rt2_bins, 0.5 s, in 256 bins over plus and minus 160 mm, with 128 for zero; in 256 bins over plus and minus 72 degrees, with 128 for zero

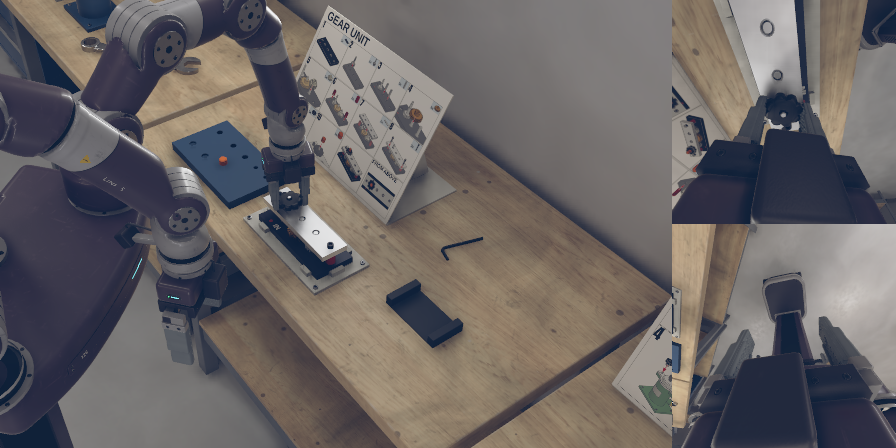R 285 -26 337, 0 0 -100, 0 -100 0, 94. L 242 526 82, -1 0 -100, -87 -49 1, 48. Base. Camera 659 -737 1256, -18 71 -68, 97 25 0

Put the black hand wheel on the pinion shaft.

0 128 128 128 128 128 128 0 128 128 122 128 128 128 152 128 128 128
